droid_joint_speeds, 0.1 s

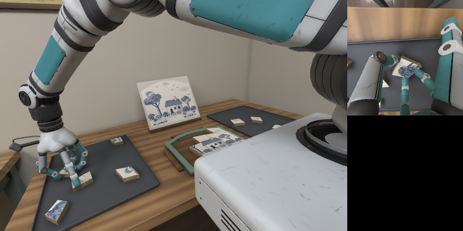R joints -43 57 66 0 56 96, 555 465 23, 0 0 -100, 60 -80 0, 47, tips 0 -30 147, 106 -35 135, 19 27 147, -19 26 146, -106 -35 135. Torso joints 692. Base. Camera -8 317 341, 86 -38 -34, -43 -90 -9

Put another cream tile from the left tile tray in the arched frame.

[0.01, -0.17, 0.06, 0.00, 0.13, -0.10, 0.79, 0.000, 0.000, 0.000, -0.015, 0.005, 0.003, -0.005, -0.014, 0.002, 0.000, 0.000, 0.000, 0.014, 0.005, 0.012, 0.000, 0.000, 0.000, 0.00]
